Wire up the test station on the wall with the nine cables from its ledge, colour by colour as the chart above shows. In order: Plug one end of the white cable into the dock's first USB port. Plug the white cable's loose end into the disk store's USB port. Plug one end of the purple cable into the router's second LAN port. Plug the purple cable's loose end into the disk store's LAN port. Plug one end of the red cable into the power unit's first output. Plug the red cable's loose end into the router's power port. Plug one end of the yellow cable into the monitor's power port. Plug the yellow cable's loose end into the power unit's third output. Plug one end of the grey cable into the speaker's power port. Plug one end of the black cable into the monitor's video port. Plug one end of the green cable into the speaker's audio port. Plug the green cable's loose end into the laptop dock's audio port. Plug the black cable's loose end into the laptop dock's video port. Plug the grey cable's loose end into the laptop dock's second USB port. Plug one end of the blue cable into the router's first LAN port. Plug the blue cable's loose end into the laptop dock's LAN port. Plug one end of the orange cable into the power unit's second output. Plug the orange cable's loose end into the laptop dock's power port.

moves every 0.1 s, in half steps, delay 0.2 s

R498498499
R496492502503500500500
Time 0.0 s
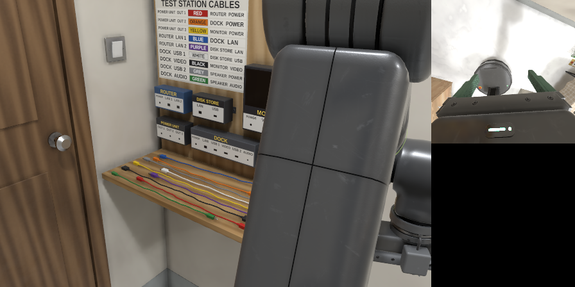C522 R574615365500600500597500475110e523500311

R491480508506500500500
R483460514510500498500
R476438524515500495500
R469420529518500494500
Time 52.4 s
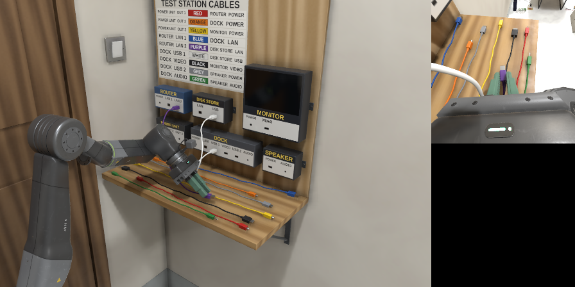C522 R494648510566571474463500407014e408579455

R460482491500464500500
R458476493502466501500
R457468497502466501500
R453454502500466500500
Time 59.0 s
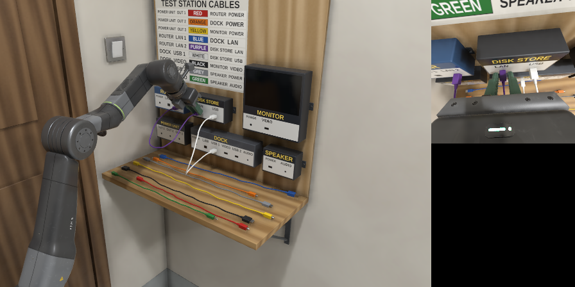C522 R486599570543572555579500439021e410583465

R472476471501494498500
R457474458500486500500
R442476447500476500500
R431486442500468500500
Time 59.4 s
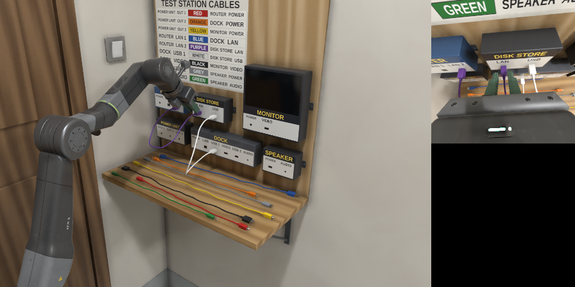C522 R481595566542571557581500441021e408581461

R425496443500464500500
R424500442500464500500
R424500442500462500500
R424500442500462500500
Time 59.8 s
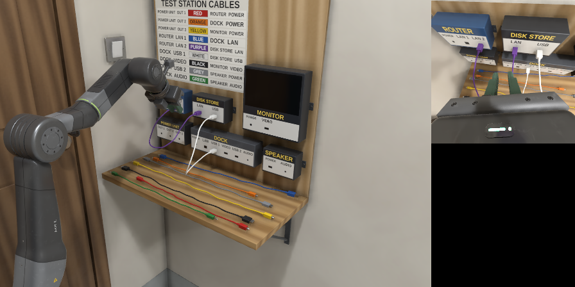C522 R466593555527570566592500462021e401575444

R431512448500462500500
R442528457500462500500
R460550470497462500500
R475570481497462500500
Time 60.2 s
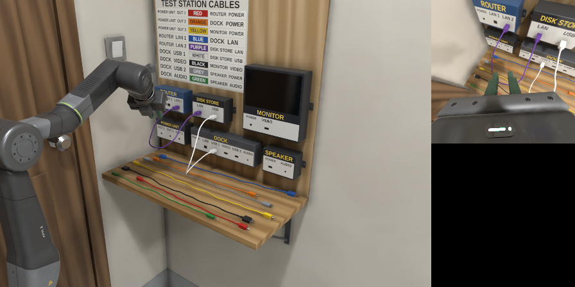C522 R449596542506569572600499493021e393573426

R484586491500462500500
R490590494500464500500
R491592495500464500500
R490592494500462500500
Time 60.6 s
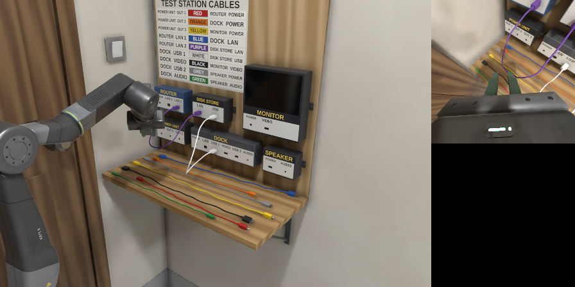C522 R445611540488570571599499517021e393573425

R490592494498462499500
R488590495498462499500
R483586504500466500500
R478578516500472500500
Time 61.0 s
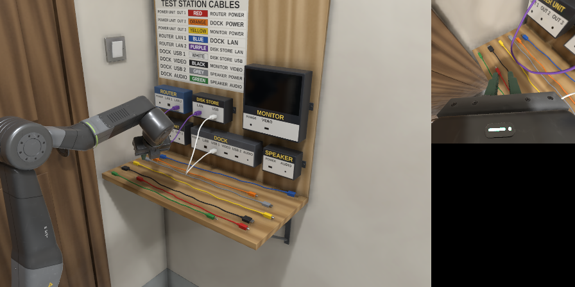C522 R443631539470570565590499544021e398573432

R471562528500482500500
R468544536500490500500
R475526529
R484514518
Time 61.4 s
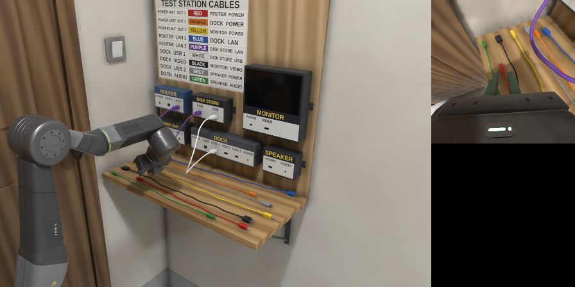C522 R438647543458570558581499559021e404575441

R493504508
hold
hold
hold
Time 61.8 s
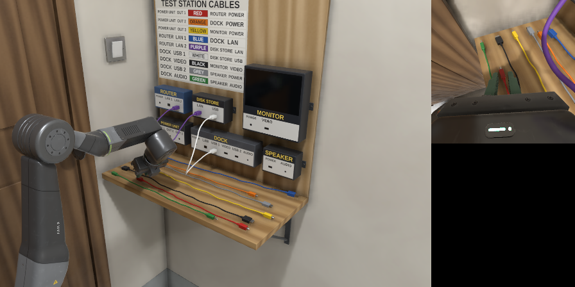C522 R435650547458570558580499560021e405576445

hold
R496504499498500499503
R493508502
R490514505497502500500
R489516506
R491516508
R493514508
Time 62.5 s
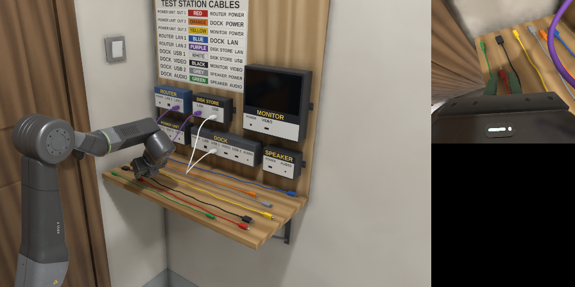C522 R434652548459571557581500559024e405576446

R496508505
R497504500
hold
hold
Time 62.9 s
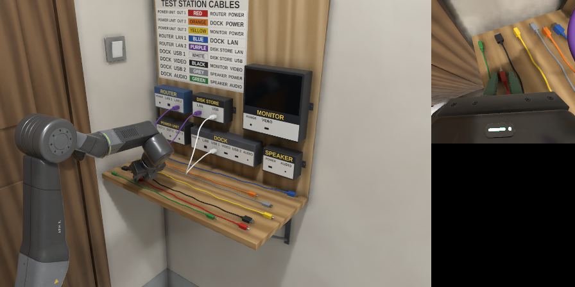C522 R433655550459571557581500559024e405576447

R500498500500500500476
hold
hold
hold
hold
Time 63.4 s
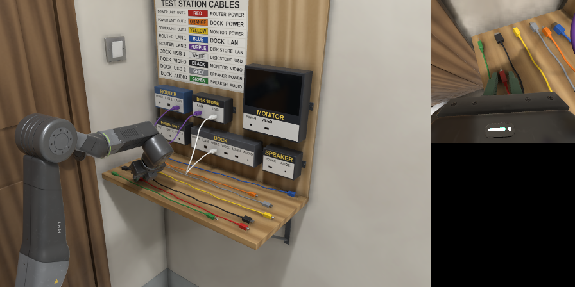C522 R433655550459571557581500559024e405576447

hold
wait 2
R498488499
R496474499
R482456511
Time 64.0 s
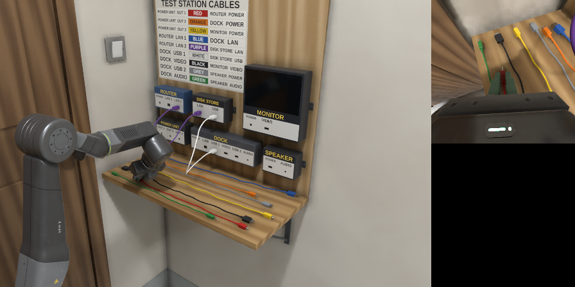C522 R433655550459571557581500559011e405576447

R466446524
R446442541
R438444552500502500500
R446450556502508501500
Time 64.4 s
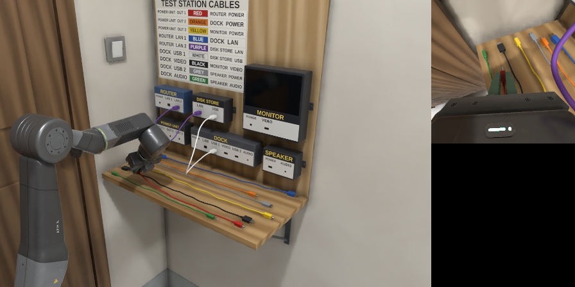C522 R429647552459571557581500559011e403576445

R463460552502514501500
R489474549502524501500
R509486545500532500500
R520494541500536500500
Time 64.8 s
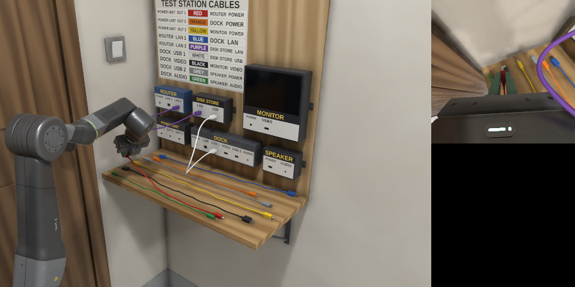C522 R418636564462571559584500554011e399576447

R524494542501538498500
R524494542501538498500
R526494541501538498500
R525494538502538501500
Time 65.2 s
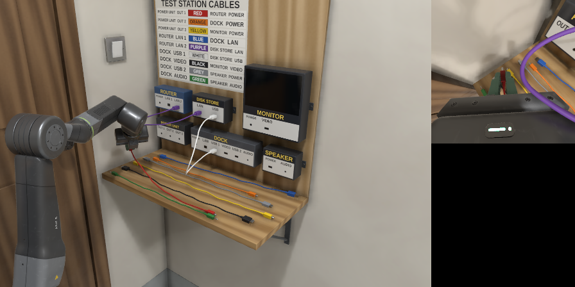C522 R422634575481571567596500528011e398577451

R525494538502538501500
R524494534502538504500
R519496527503536508500
R518494519505534512500
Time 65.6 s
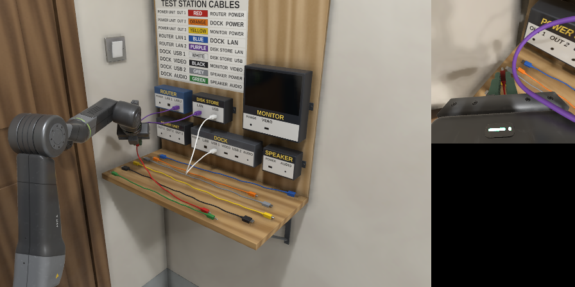C522 R428633584500571570600501500011e397578457

R517496514507534517500
R515496513508534518500
R515496513508532518500
R515496513506532518500
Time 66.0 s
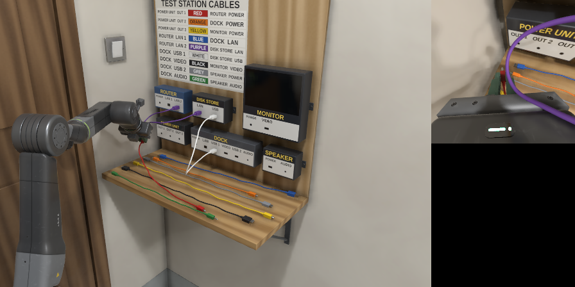C522 R431633588510569571597510477011e397579459

R515496513506532518500
R517496514507532517500
R520496517507530517500
R523496523505522512500
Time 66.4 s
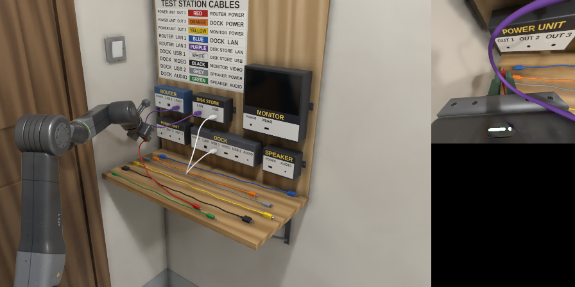C522 R435632592519567571585525453011e396581463

R525496527503516508500
R522496524
R515498516502502501500
hold
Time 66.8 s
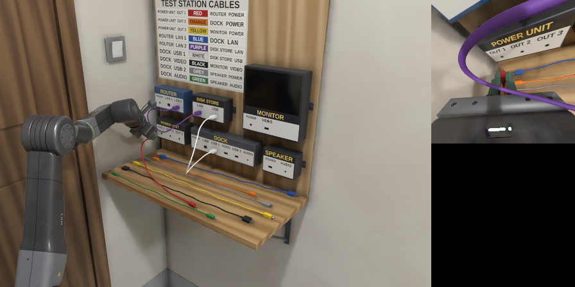C522 R439632597524567570575533442011e397583468

R503496500
R500496497
hold
hold
